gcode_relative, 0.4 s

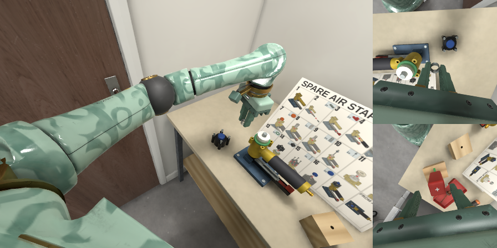R 308 -378 256, -1 0 -100, 93 37 0, 66. L 562 48 180, 0 1 -100, 70 71 1, 20. Base. Camera 130 38 570, 60 33 -73, 49 -87 0

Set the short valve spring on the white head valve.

T2 G91 G1 X-17.8 Y-61.6 Z18.9 A-0.2 B-0.2 C0.0 S16.7
